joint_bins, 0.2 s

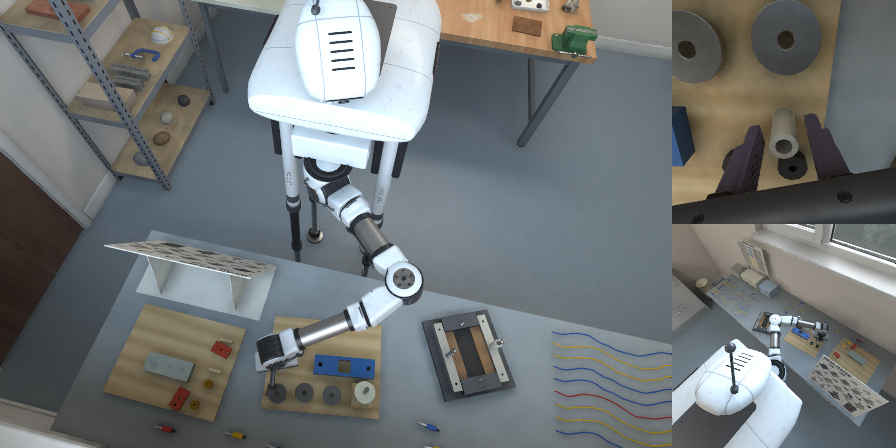R joints -50 94 102 109 90 78 -81, 708 -30 44, 0 0 -100, 38 -92 0, 38. Torso joints 668. Base. Camera 888 141 1284, -48 -8 -87, -22 98 3

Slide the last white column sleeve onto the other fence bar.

128 128 128 129 129 128 127 1 128 128 128 128
